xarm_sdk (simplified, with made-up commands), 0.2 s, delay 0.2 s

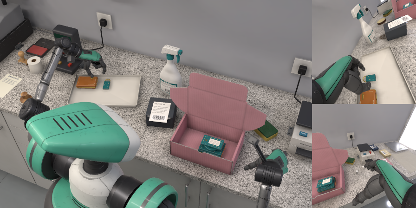R 421 -381 228, 25 51 -82, 91 -42 1, 96, tips 15 -12 123, 21 106 124, 4 106 125, -13 107 122, -28 104 102. L 534 480 109, 2 -12 -99, -79 60 -9, 25, tips 15 -19 124, 15 -75 125, 6 -43 74, -10 -40 66, -21 -39 59. Base. Camera -370 -586 1295, 54 44 -72, 59 -81 -5
right.set_servo_cartesian([421.4, -380.7, 228.3, 179.6, -34.8, 65.2])
right.set_gripper_position(850)
right.move_thumb(14.9, -12.0, 123.1)
right.move_index(21.1, 105.6, 124.2)
right.move_middle(4.0, 106.3, 125.3)
right.move_ring(-12.5, 106.7, 121.6)
right.move_little(-28.1, 104.4, 102.2)
left.set_servo_cartesian([534.4, 480.5, 109.3, -174.8, -4.5, -127.8])
left.set_gripper_position(221)
left.move_thumb(15.1, -19.1, 124.3)
left.move_index(15.5, -74.5, 124.9)
left.move_middle(6.4, -43.5, 74.4)
left.move_ring(-10.2, -40.3, 65.7)
left.move_little(-21.0, -39.4, 59.4)
base.move(0.0, 0.0, 0.0)

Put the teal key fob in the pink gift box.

right.set_servo_cartesian([421.1, -380.9, 228.5, 179.6, -34.8, 65.2])
left.set_servo_cartesian([558.4, 476.6, 85.3, -178.7, -0.8, -142.7])
left.set_gripper_position(220)
left.move_thumb(15.3, -18.9, 124.3)
left.move_index(15.5, -74.6, 124.9)
left.move_middle(6.4, -43.6, 74.3)
left.move_ring(-10.3, -40.3, 65.8)
left.move_little(-21.3, -39.0, 59.2)
base.move(-0.1, 0.0, 0.0)
